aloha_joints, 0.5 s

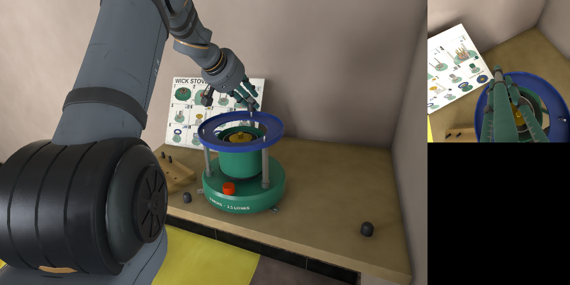R joints -14 -5 46 77 -65 34 40, 838 123 257, 69 -19 -70, 11 -93 36, 31. Torso joints 812. Base. Camera 117 -145 523, 77 45 -46, 45 -89 -11
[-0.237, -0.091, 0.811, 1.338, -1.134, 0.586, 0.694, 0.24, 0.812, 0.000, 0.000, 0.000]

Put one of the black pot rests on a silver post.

[-0.241, -0.086, 0.841, 1.365, -1.218, 0.551, 0.807, 0.17, 0.812, 0.000, 0.000, 0.000]
